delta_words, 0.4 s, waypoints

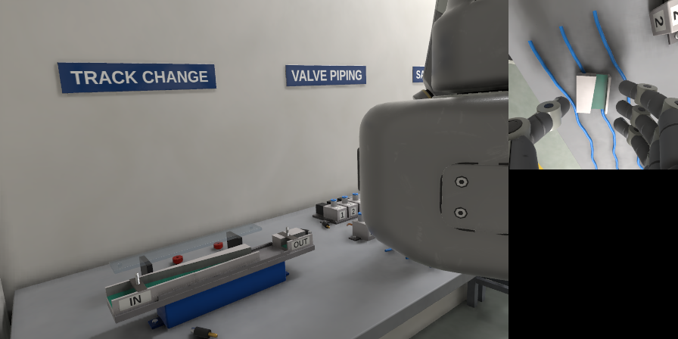R 416 293 806, 0 100 0, -15 0 99, 65, tips 0 -45 175, 30 43 178, 0 43 178, -30 43 178. Base. Camera 361, -1 17 99, 100 7 0

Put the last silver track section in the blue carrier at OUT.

R down 32 away 1 close 7t500504500i500496500m500496500r500496500 B500500500
